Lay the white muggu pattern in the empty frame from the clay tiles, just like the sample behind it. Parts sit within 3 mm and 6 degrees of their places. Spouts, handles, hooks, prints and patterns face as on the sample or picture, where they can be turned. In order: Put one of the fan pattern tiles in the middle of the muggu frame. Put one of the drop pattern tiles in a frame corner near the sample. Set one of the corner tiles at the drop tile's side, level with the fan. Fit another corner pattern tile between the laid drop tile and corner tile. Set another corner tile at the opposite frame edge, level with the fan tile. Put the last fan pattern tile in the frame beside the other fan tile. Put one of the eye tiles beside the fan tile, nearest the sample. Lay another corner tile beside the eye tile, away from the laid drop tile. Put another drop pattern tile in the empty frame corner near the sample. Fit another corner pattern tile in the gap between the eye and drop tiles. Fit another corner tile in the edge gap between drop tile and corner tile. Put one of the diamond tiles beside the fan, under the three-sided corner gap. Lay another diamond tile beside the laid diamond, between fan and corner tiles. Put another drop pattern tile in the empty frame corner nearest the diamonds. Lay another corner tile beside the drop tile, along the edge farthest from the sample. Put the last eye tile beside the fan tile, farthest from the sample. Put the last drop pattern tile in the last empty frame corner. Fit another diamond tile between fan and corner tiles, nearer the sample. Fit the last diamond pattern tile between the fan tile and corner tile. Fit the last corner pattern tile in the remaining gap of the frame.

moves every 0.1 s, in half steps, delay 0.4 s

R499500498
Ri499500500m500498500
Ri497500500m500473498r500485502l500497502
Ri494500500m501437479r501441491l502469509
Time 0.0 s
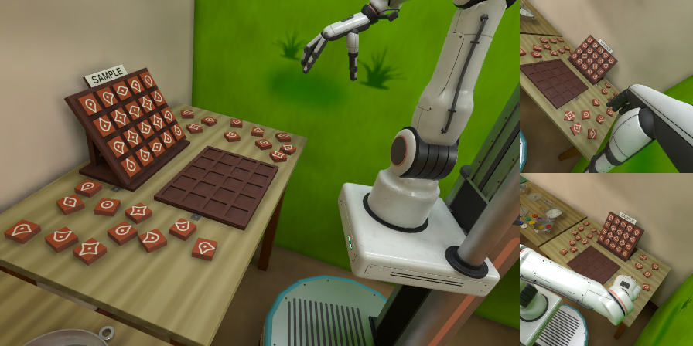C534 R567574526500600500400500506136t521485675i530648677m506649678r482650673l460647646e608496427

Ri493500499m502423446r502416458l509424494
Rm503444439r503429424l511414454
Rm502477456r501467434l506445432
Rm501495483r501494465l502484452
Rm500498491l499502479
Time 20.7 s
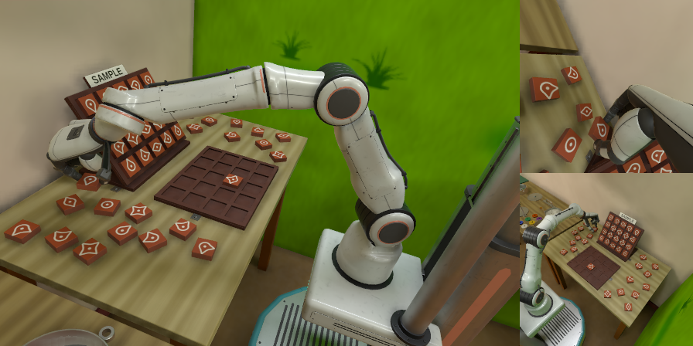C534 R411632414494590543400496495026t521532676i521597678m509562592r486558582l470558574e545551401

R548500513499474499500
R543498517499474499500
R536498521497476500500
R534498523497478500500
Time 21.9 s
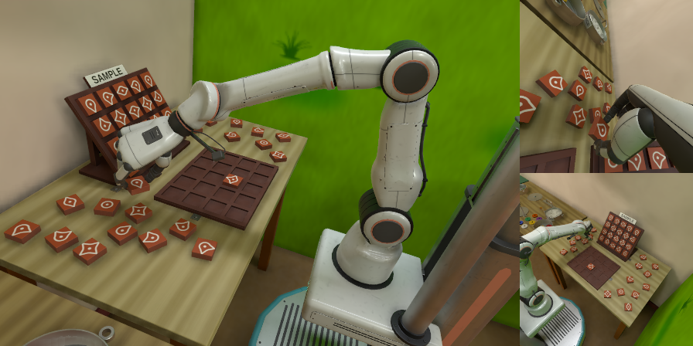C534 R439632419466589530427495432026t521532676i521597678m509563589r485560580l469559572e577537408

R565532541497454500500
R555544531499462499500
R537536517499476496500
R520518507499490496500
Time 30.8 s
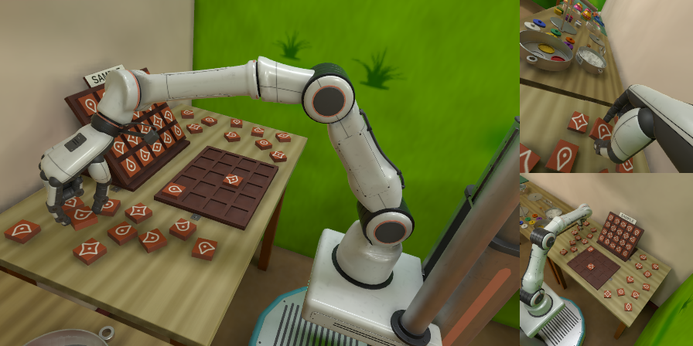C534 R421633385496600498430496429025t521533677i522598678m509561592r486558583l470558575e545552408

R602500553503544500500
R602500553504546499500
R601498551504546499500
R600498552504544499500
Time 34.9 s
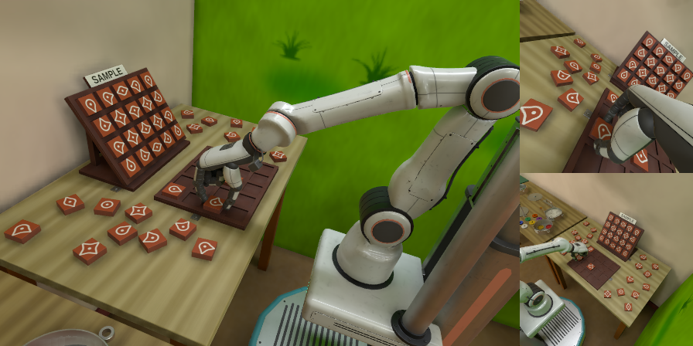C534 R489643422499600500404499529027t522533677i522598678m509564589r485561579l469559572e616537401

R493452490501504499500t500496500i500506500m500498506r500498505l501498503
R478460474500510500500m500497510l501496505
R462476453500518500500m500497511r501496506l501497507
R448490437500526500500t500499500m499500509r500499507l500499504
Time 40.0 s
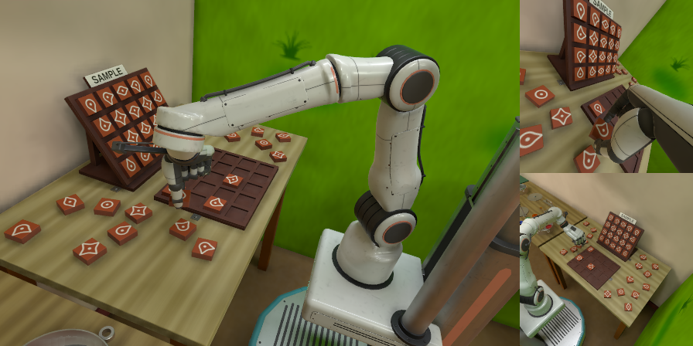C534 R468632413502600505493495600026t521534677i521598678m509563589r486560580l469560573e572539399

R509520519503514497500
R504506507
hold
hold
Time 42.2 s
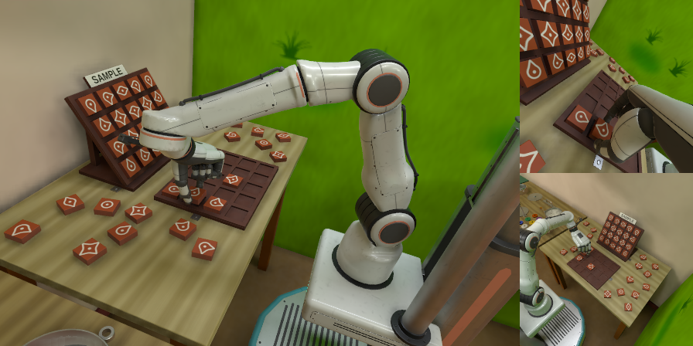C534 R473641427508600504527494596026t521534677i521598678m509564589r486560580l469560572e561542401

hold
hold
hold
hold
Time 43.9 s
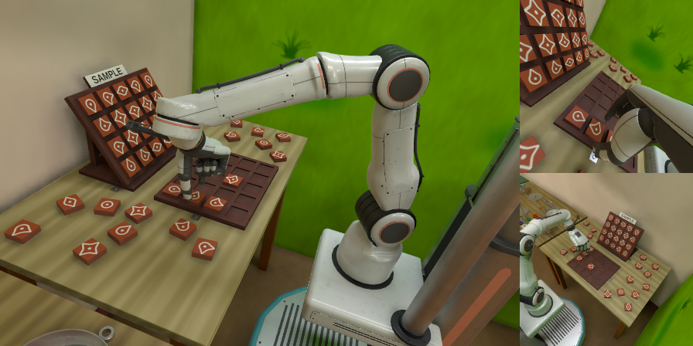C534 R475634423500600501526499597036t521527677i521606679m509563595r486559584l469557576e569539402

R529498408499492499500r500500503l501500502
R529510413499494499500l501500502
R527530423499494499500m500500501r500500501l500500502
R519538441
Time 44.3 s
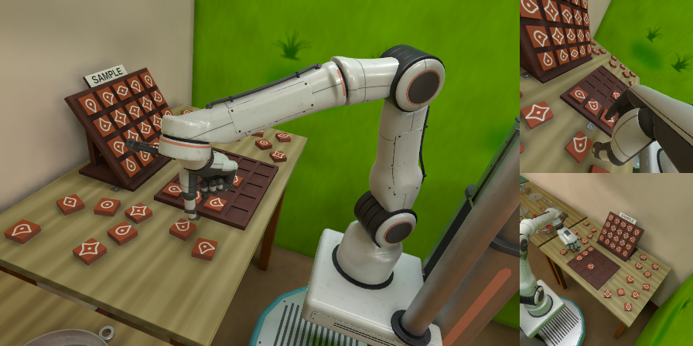C534 R481634403500600502520498598036t522526677i521607679m509561604r486557592l469556581e574538398

R511526468497498500500l501499502
R505514487496498498500l501499501
hold
hold
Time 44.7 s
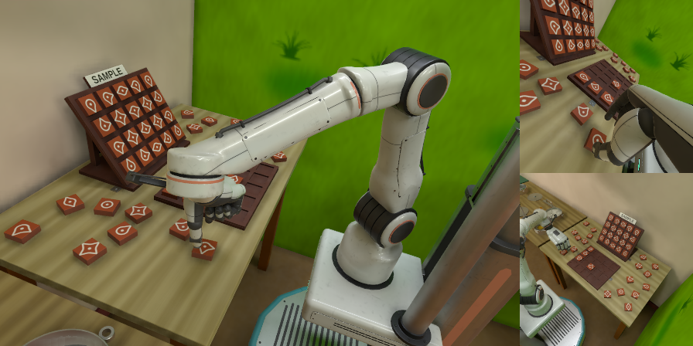C534 R487638385500600503515497599037t522526677i521607679m509562605r486557594l469556583e574538394

hold
hold
hold
R504504504500498500500
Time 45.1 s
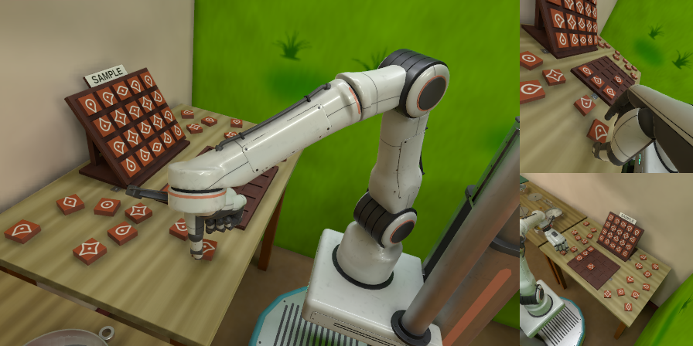C534 R488640382500600502514498599037t522526677i521607679m509562605r486557594l470555585e573539393

R505516512500496500500
R504524513500494500500
R501524507
R503518503
hold
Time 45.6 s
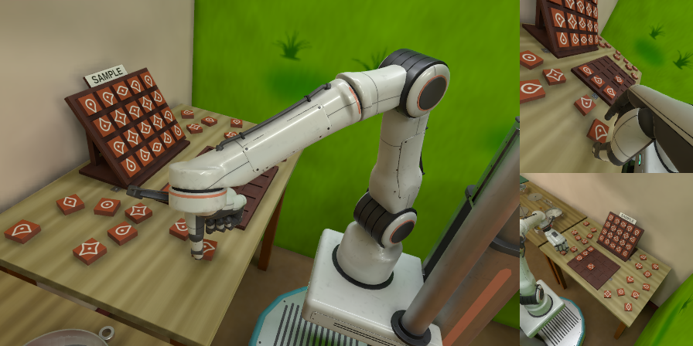C534 R488641383500600502513498599037t522526677i521607679m509562605r486557594l470555585e573539393

hold
hold
hold
hold
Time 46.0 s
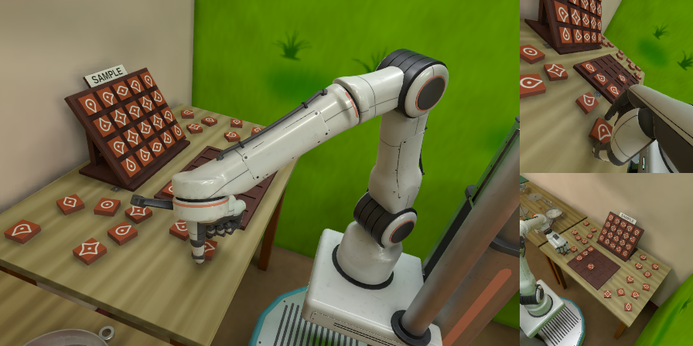C534 R488646384501600502511498599037t522526677i521607679m509562605r486557594l470555585e573539393

R501498501500502500500t499507500i500492500
Rt499512500i500486500
R501500501500502500500t500513500i501486500
R501500501500504500500t500500499i501489500
Rt501505498i501493498m500500499r500500499l500500499
R501500501500502500500t501510497i501489496m500500496r500500496l500501497
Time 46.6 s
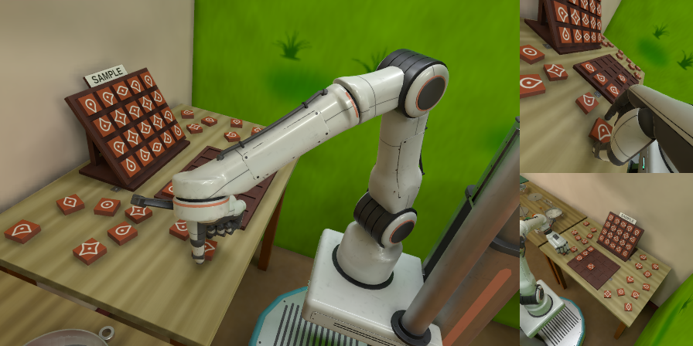C534 R488646384501600502512498599035t522528677i521606679m509562605r486557594l470555585e573539393

R501500501499502501500t501517497i501488496m500499495l501501496
R501494501499504501500m500500495r500500496l501501496
R501472501500502500500m500500495r500500496l501501496
R503450506t501514497m500500496r500500496
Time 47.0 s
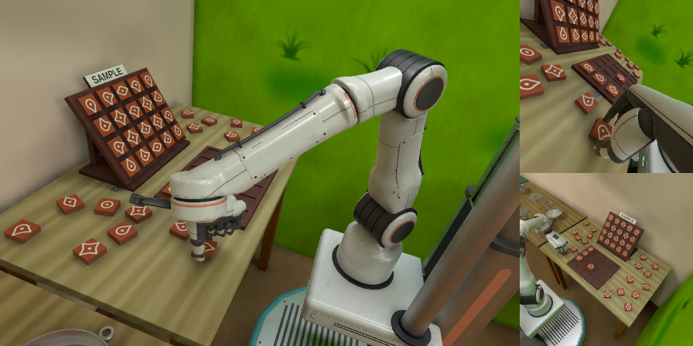C534 R488646384501600502514498599027t521531677i521597679m509562605r486557594l470555584e572539392

R509444530500498500500i502487497m500500496r500501496l500501497
R514450560501496499500m500500496r500501496l500501497
R519460591m500500496r499501496l500501497
R524470611501504499500m500500496r499501496l500501497
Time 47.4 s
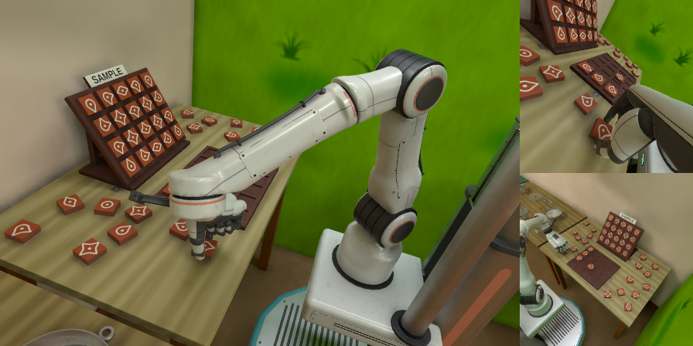C534 R488644384500600502516498599025t521533677i521597678m509562599r486557589l470557579e573539393

R526484623503506497500
R527496624504508496500m500501497r500502498l500501498
R527500624504508496500
R526500623504506499500m500502498r500502498
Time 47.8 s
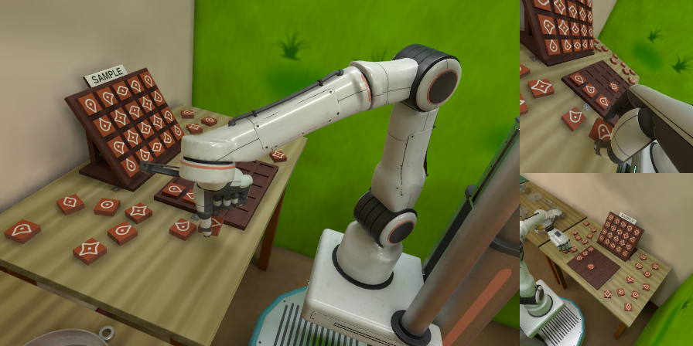C534 R491633396501600502513498599025t521533677i521597678m509561594r486558584l470558575e581537398

R526500623504506499500
R526500623506508497500
R526500623506508497500
R526500623506508497500
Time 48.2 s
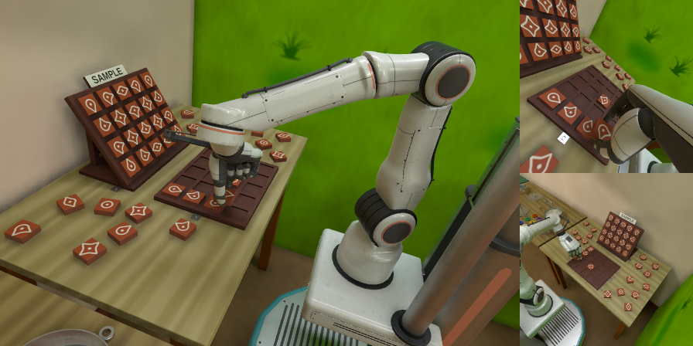C534 R496631422503600502518497598026t521533676i521597678m509562590r486560581l469559573e590535403

R526500626506506497500
R524504624506506497500
R522522613506506497500
R520540593504506499500
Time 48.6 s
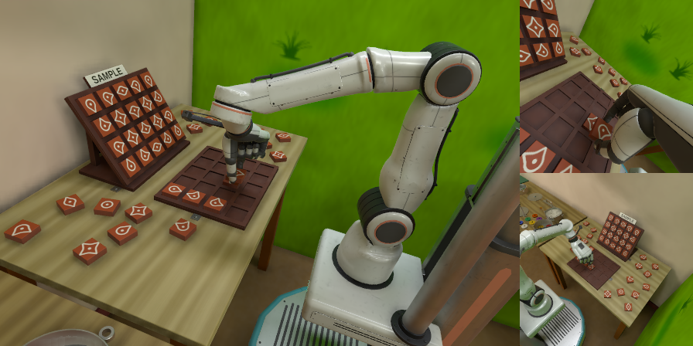C534 R501632448505600503523496597026t521533676i521597678m509564589r486560580l469559572e593535405

R513538561504504499500
R506522530
R501508510
hold
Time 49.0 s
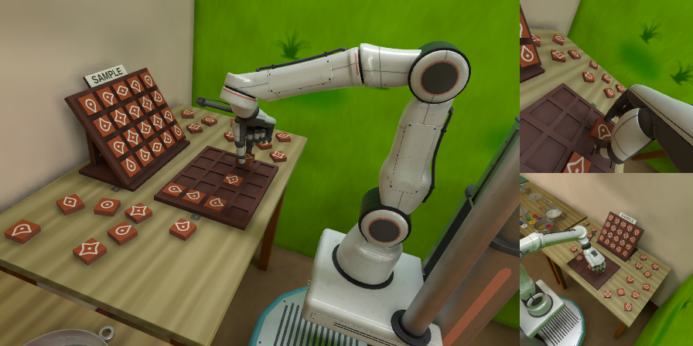C534 R506634474507600503527495596026t521533676i521597678m509564589r486560580l469559572e589535407

hold
hold
hold
hold
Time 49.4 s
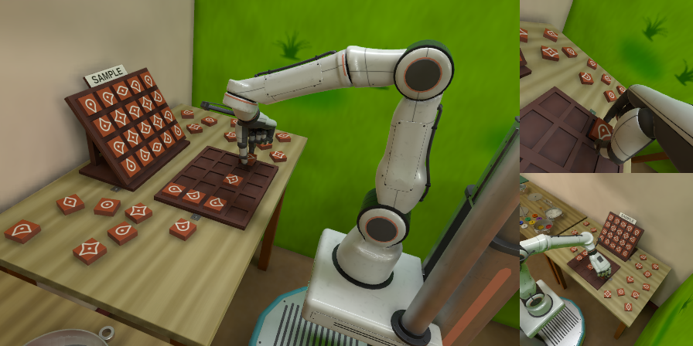C534 R508639483508600504529494595026t521533676i521597678m509564589r486560580l469559572e585536409

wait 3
R503508503
R503516506501498499500
R501516504
R499508501499498501500
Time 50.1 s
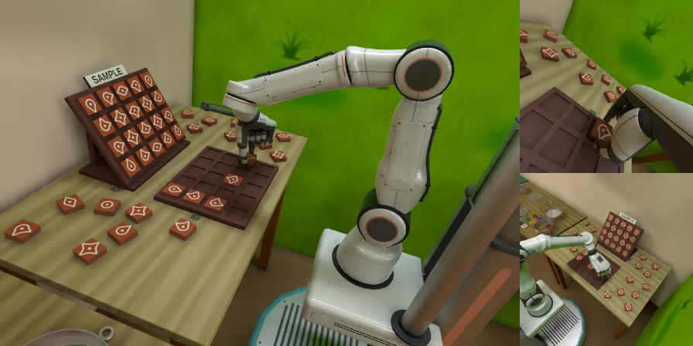C534 R508639483508600505529493595026t521533676i521597678m509564589r486560580l469559572e585536409

R503504500497500508500
R507504502495500515500
R507502502495500513500
hold
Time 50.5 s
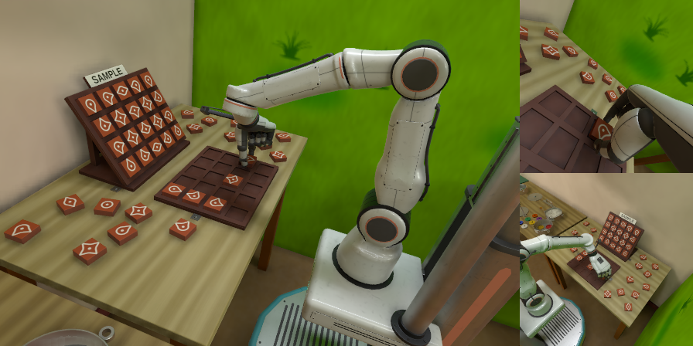C534 R508642484508599506528492596026t521533676i521597678m509564589r486560580l469559572e584536410

hold
hold
hold
Rt501507499i501493499
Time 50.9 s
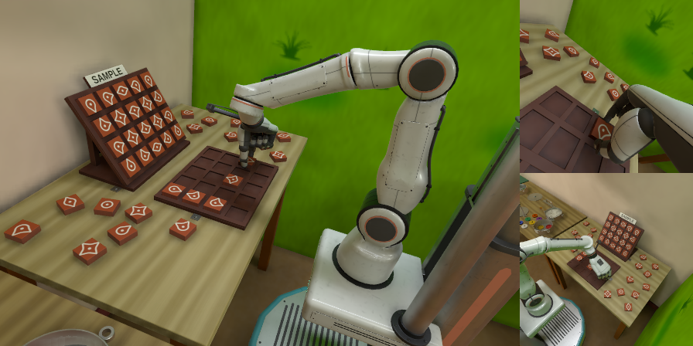C534 R508643484501600502528498596026t521533676i521597678m509564589r486560580l469559572e587536409

R501500499501500501500t499500500i500499500
Rt500499500i500501500
R501498499t500498500i500501500
R500484500t500498500i500502500
R500462500499500499500t500497500i500502500
R491452508499496499500t500495500i500507500m500499506r500500504l501498503
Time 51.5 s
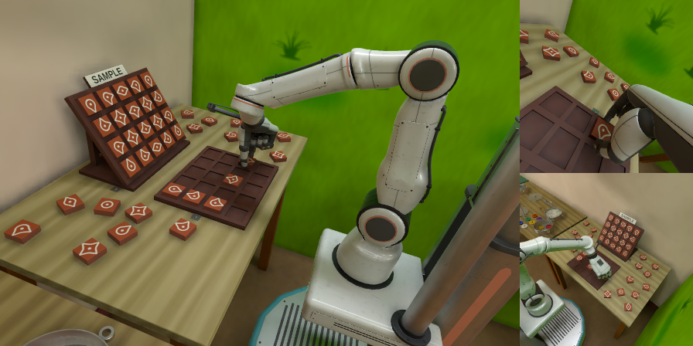C534 R508643484500600502528498596027t521533677i521598679m509564589r486560580l469559572e588536408

R473462524501490501500t500497500m500499508r500498505l501497505
R453476543501484504500i500504499m500501510r500496506l501497508
R437490561501478507500m500500509r500498508
R432498574501476510500m499499507l500500504
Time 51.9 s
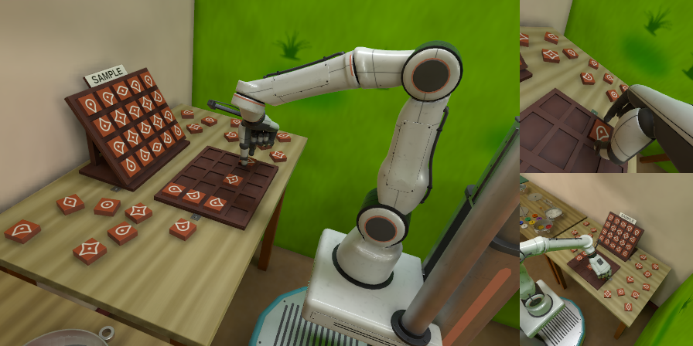C534 R508639484500600502528498596031t521530677i521601679m509564589r486560580l469559572e589535408

R431500579502474511500m499498505r500500506l500500502
R433498581502474511500m500500502l500500503
R433498583502474511500m500500502r500500503
R433498583502474511500l501500502
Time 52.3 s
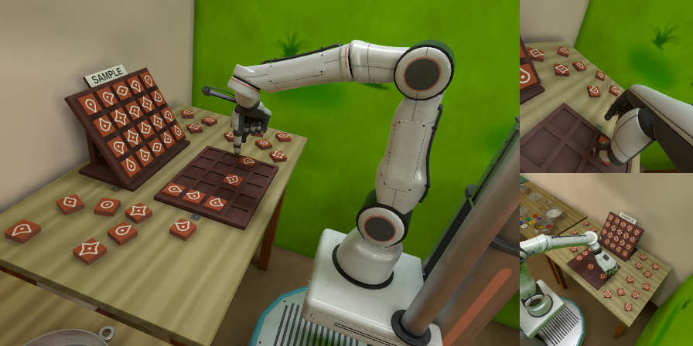C534 R498634493498600502517498598036t521527677i521606678m509563600r486557587l470556580e585536411

R433498583504474513500
R430498578502476514500
R425498575501476513500
R419496569501474513500
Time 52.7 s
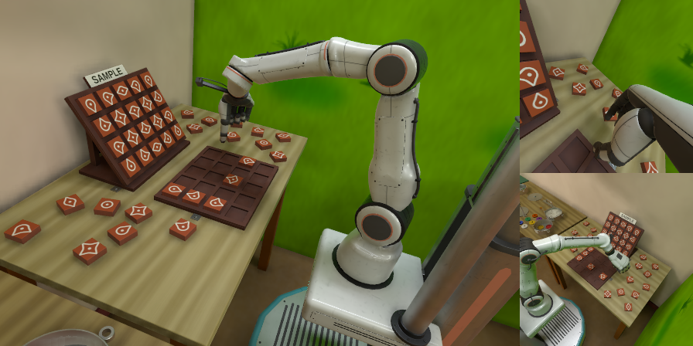C534 R483634510491600501498499600036t521527677i521607678m509562604r486557593l469556583e575539420

R415496561501474513500
R409498551500476511500
R402498538498476513500
R404510526498476513500
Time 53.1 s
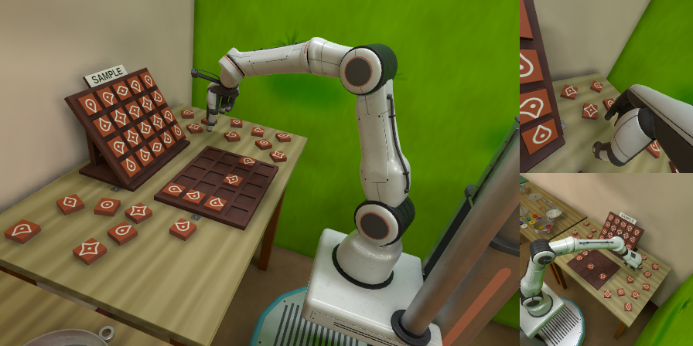C534 R466634526485599497479499598036t521527677i521607678m509562605r486557594l470556584e565545432

R413528515500478511500
R432536506498484510500
R459526500500490508500
R483510499
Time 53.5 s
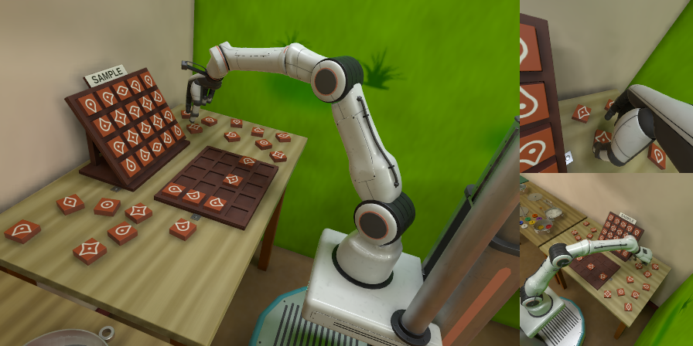C534 R446634537480598492461500592036t521527677i521607678m509562605r486557594l470556584e553558445

hold
hold
R500498497
hold
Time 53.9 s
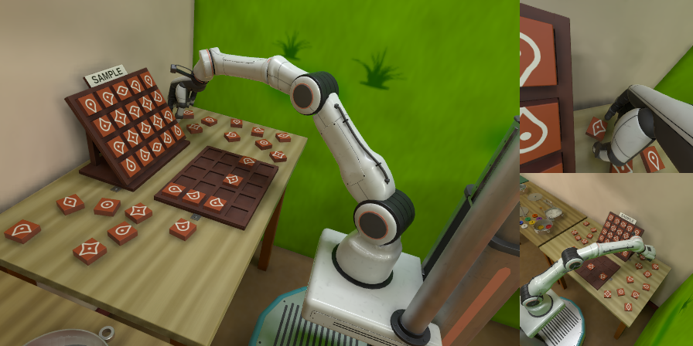C534 R432640539477597487449499586036t521527677i521607678m509562605r486557594l470556584e545569452

hold
R496504501
R486516508499498501500
R481524509499496501500
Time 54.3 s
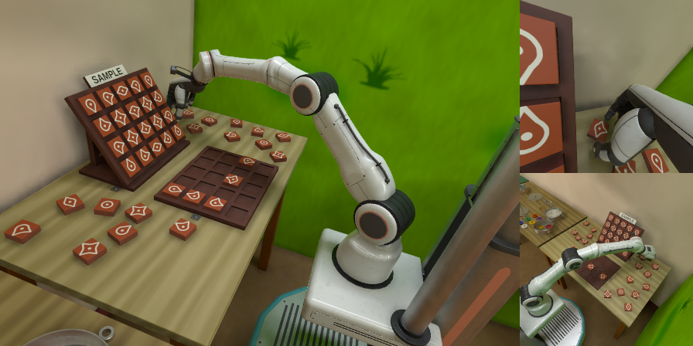C534 R431641539475596488449498586036t521527677i521607678m509562605r486557594l470556584e545569452

R487524504
R494514497
R499506496
hold
hold
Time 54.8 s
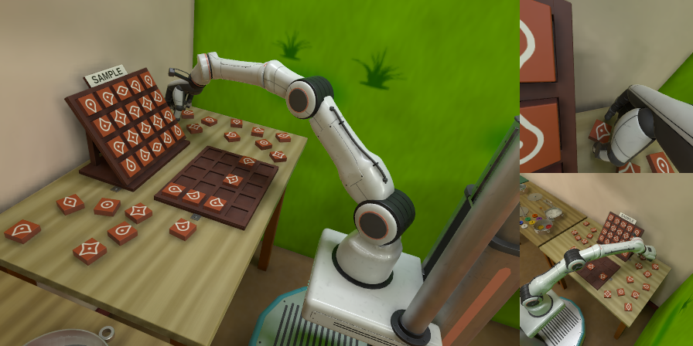C534 R428644540475596487448498585036t521527677i521607678m509562605r486557594l470556584e542574454

hold
hold
R503498500500502500500t500506500i500495500
Rt500511500i500490500
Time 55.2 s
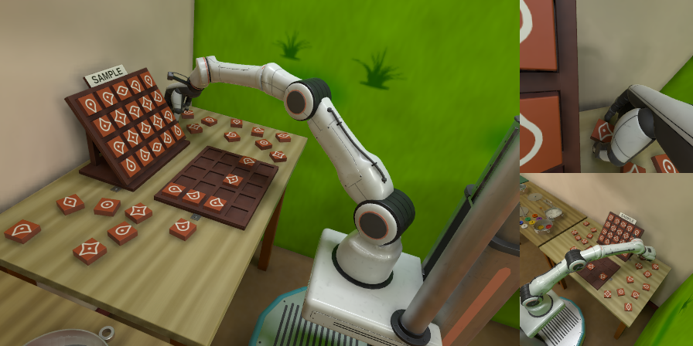C534 R427646540475596487448498585036t521527677i521607678m509562605r486557594l470556584e542575454

R503498497500502500500t500512500i500489500
R503498497500504500500t500498500i500489500
Rt500501499i500498499r500500499
R501498499501502499500t501507498i501494498m500500497r500500496l500500498
R501498499501502499500t501516497i501493498m500500495l501500496
R501492499500504500500i501491498r500500496
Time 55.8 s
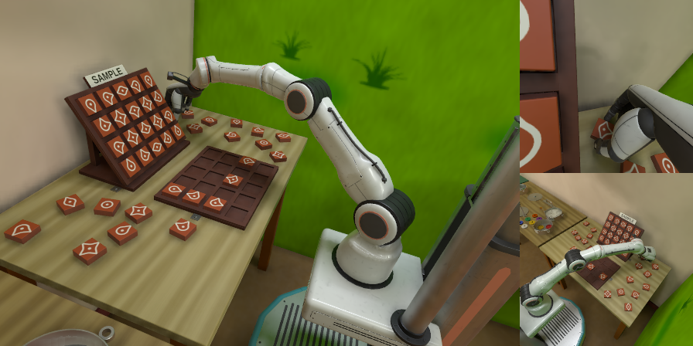C534 R427646540475596487449498586025t521535677i521601678m509562605r486557594l470556584e542574454

R501472499i501489498m500500495r500500496l501501496
R504448499m500500496r500500496l501501496
R530438500m500500496r500500496
R562444500503504500500m500500496r499501496l500501497
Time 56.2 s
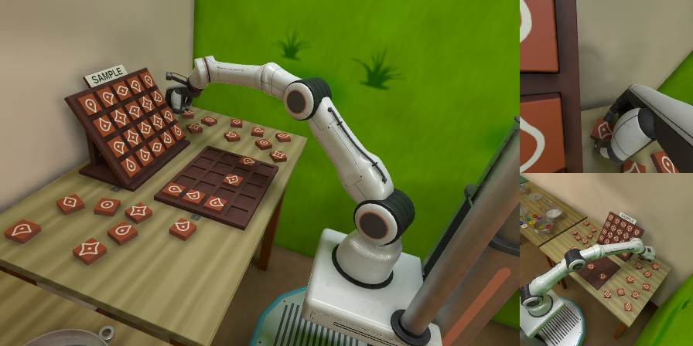C534 R427647540475596488451498587025t521535676i521600678m509562601r486557590l470556581e542574454

R591458495503512500500m500500496r499501496l500501497
R608472488501520499500m500500496r499501496l500501497
R617486474500524497500m500501496r500501497l500501497
R618494457500526497500
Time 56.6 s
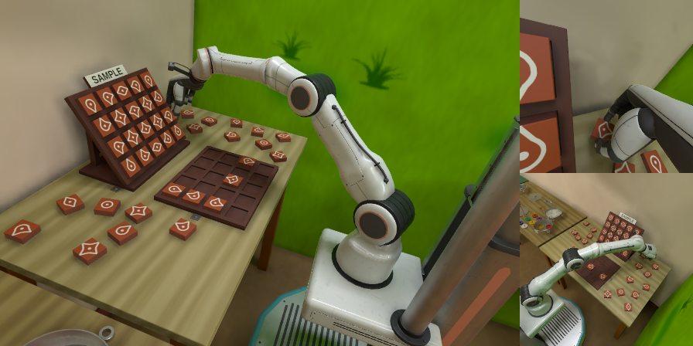C534 R431637541475596489452498588025t521535676i521600678m509562596r487557586l470557577e544571453

R605498434502528496500m500502498r500502498l500501498
R590500412502528493500
R566500391502526493500
R546500379500526494500m500500499r499502499
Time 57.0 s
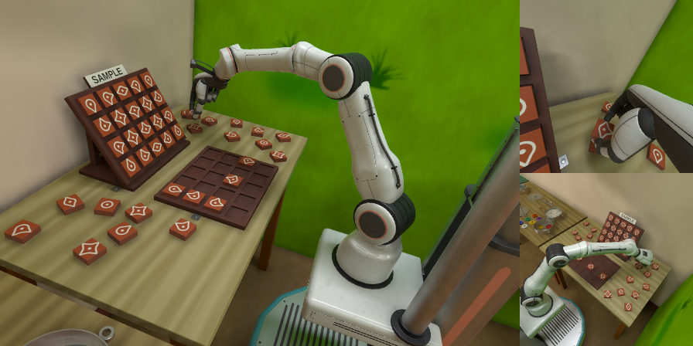C534 R455632537473596494466496594025t521535676i521600678m509562591r486558581l469559573e558553442

R530500372500526494500
R518498369500526494500
R510500369500526494500
R507500369497526494500
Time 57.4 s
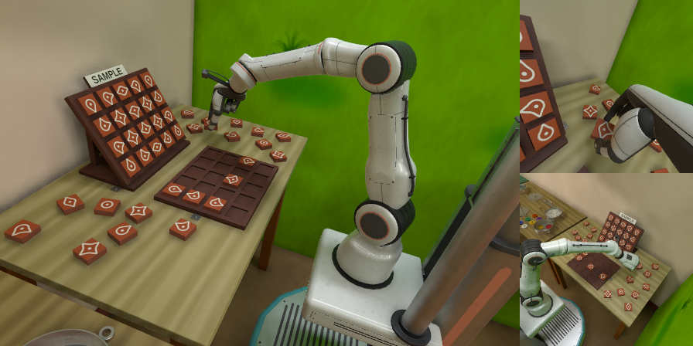C534 R472632518473596502486494599026t521535676i521600678m509564590r486560580l469559572e573541425

R508500370497526494500
R514502370497526494500
R521520383497524494500
R528540398497522497500
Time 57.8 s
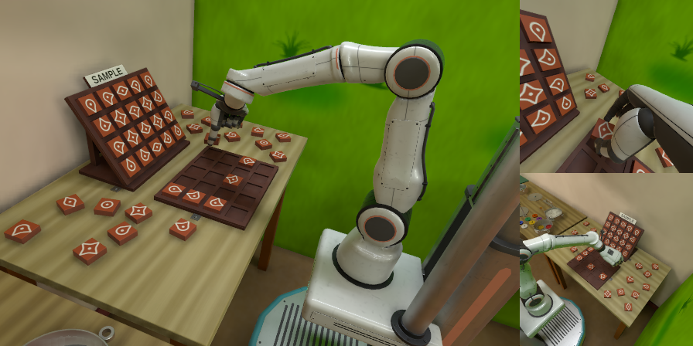C534 R476632491476597509506493600026t521535676i521600678m509564589r485561579l469559572e582537412

R524542432497514497500
R516526464497508497500
R508510488
R504504496496500498500
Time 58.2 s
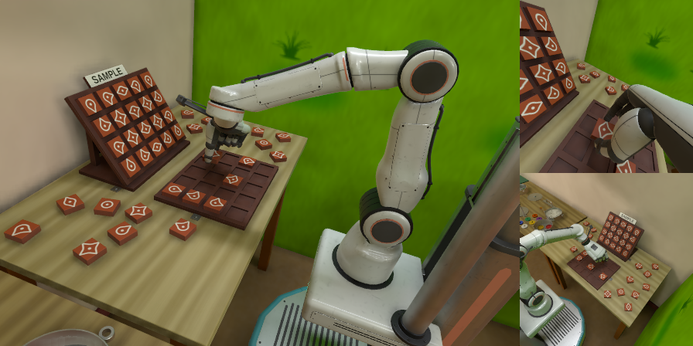C534 R481634465480597514525492597026t521535676i521600678m509564589r485561579l469559572e585536407

hold
R500498500
hold
hold
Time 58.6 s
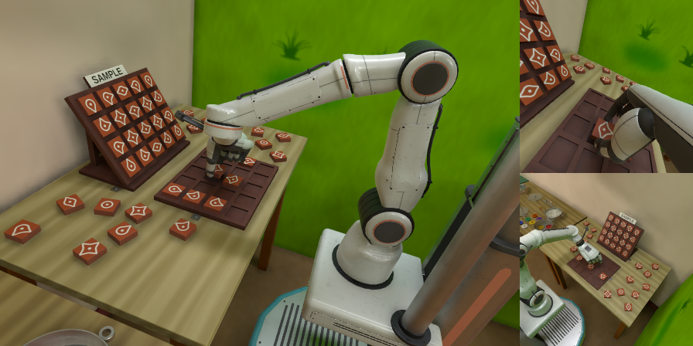C534 R484640458481597514530492595026t521535676i521600678m509564589r485561579l469559572e584536406

hold
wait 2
R500506497500498500500
R497514494
R496514496
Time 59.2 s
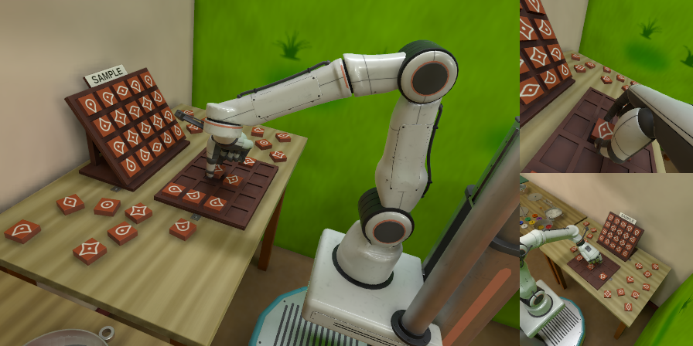C534 R484640458482597513530493595026t521535676i521600678m509564589r485561579l469559572e584536406

R496508498501498501500
R501506501497498508500
R507506502494500514500
R507504502495500513500
hold
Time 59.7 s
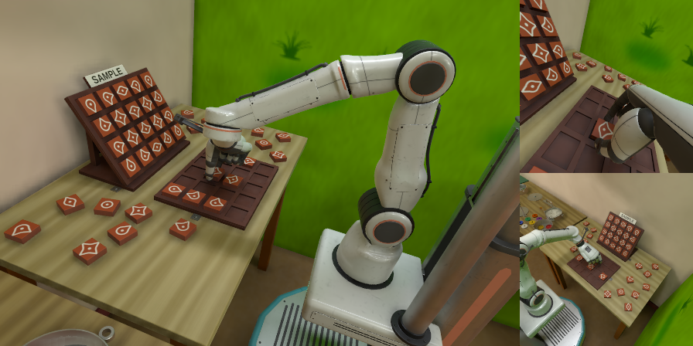C534 R483642457482597513529493595026t521535676i521600678m509564589r485561579l469559572e582536406

hold
hold
hold
Rt500505499i501494499
